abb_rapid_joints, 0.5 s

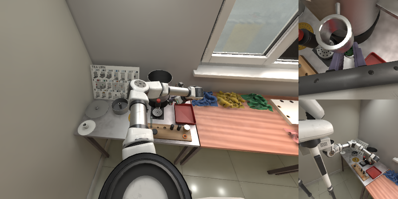R joints -8 87 107 91 127 99 -129, 782 -222 136, 50 45 -74, 67 -74 0, 21. Torso joints 675. Base. Camera 247 -6 745, 67 -5 -74, -8 -100 0
MoveAbsJ [-7.8,87.3,107.3,91.1,126.7,99.3,-128.6], vmax, fine, tool0;
g_MoveTo 20.8;
Set_torso [675.0];
Set_base [0.0,0.0,0.0];

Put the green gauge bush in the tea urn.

MoveAbsJ [-7.6,86.0,108.2,89.9,127.3,98.1,-128.9], vmax, fine, tool0;
g_MoveTo 14.9;
Set_base [0.0,-0.1,0.0];
